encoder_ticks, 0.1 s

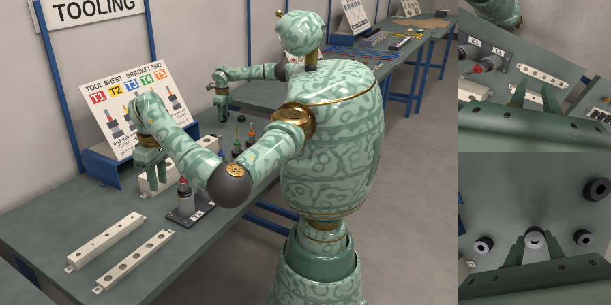R joints 84 48 -79 68 -132 102 -11, 589 -385 881, 2 0 -100, -2 -100 0, 40. L joints 106 89 -77 114 151 -138 79, 368 456 1064, 0 0 -100, 0 100 0, 30. Torso joints 289. Base. Camera -165 1118 1602, 38 -79 -48, -91 -42 -4
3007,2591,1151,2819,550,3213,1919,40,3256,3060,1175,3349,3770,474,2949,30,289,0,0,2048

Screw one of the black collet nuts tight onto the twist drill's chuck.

3054,2618,1115,2929,567,3248,1759,30,3256,3060,1175,3349,3769,475,2948,30,289,0,0,2048
